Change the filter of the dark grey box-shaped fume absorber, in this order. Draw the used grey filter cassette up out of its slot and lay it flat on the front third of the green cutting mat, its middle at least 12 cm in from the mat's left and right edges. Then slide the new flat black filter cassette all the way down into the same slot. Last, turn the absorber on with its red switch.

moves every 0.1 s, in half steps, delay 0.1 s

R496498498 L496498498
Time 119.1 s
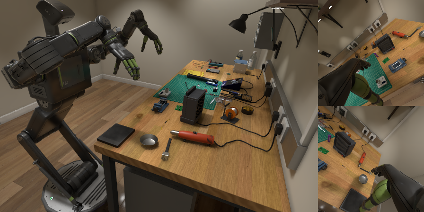C528 R467571460500600500591500460096t515488623i521606624m504606625r487607622l472604602e412540403 L491566561500600500408500539096t515512623i521394624m504394625r487393622l472396602e433562619

hold
Li501500500r500511501l500502501
Li502500500m501500500r500542494l502524507
Li502500500m502500500r502563467l506554496
Lr503551448l507561468
Ll505539455
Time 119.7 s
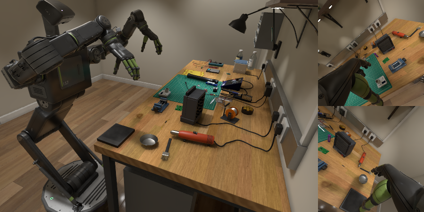C528 R467571460500600500591500460096t515488623i521606624m504606625r487607622l472604602e412540403 L491566561499600500408500539096t515512623i523395624m505394625r488437614l474423609e433562619

Ll501511465
Ll500499484
Lr500499495l500499494
Rt507504501i500503499m500501500 Ll501500497
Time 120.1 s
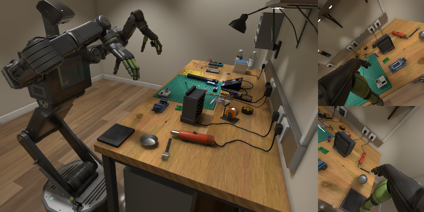C528 R467571460500600500591500460096t515488623i521606624m504606625r487607622l472604602e412540403 L491566561499600500408500539096t515512623i523394624m506394625r490460571l478461563e433562619

Rt537527501i501509496m500509499r500504499
Rt558557487i503525486m500522495r499513495l497504497 Lr500500499
Rt550582467i505530479m500539482r497528485l494509493
Rt510588453i505530475m500535479r496531480l490516486
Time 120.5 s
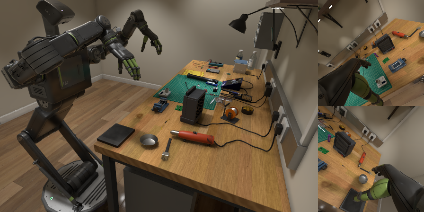C528 R467571460500600500591500460082t565525619i523621617m504623623r487616619l471605602e412540403 L491566561499600500408500539096t515512623i523394624m506394625r490460566l479461560e433562619

Rt486561464i503516485r496521484l491516485
Rt479531482i501505495l494508492
Rt487510496i501501499m501499501r499502498
Rt494498505i501490509m501476517r500489509l499499500
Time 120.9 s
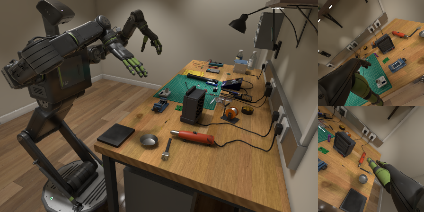C528 R467571460500600500591500460031t562600576i527641600m504651604r483642601l462618591e412540403 L491566561499600500408500539096t515512623i523394624m506394625r490460566l479461560e433562619

Rt491489513i502485513m501419517r503442521l503475513
Rt484482516i502473518m501395476r507403494l511434504
Rt477482513m501421445r507413452l516423471
Rt482488505i500486507m501469446r506455439l511449450
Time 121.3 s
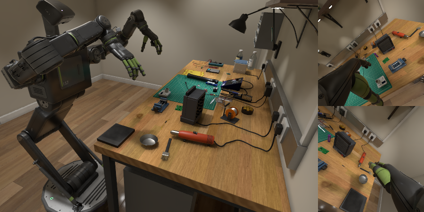C528 R467571460500600500591500460000t546588592i529620617m505552605r486560612l470569604e412540403 L491566561499600500408500539096t515512623i523394624m506394625r490460566l479461560e433562619

Rt491496499i500494503r501492462
Rt498497500m500500491l503501484
Rt500498501r500500497l501501495
R498492499 L498492499
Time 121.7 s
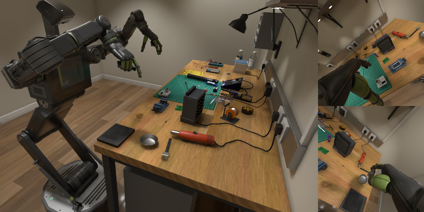C528 R467571460500600500591500460000t533580593i529611621m506540566r490538560l478537556e412540403 L491566561500600500408500539096t515512623i523394624m506394625r490460566l479461560e433562619

R498480499r500500499e501482503 L498478499e500482500
R496462500e501464503 L496460498e500466500
R496450498e501454503 L496448498e498454499
R496450498e501456503 L496450498e498454499
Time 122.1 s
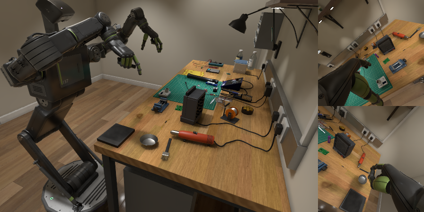C528 R467565461500600500591500460000t533578595i529610621m506540564r490537559l478537554e412534403 L491560561500600500408500539096t515512623i523394624m506394625r490460566l479461560e432555619

R496456498e501460503 L496456498e500462500
R496464500e502464501 L496462500e500468500
R496466498e502464501 L497464501e500468500
R498470499e503466499 L498470499e504476502
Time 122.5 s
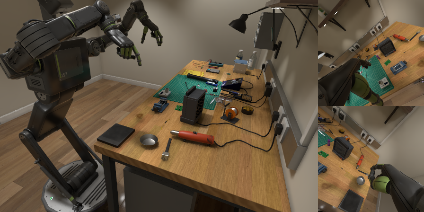C528 R467556460500600500591500460000t533578595i529610621m506540564r490537559l478537554e412525403 L491551561499600500408500539096t515512623i523394624m506394625r490460566l479461560e432546619

Re503480499
L496496498
hold
hold
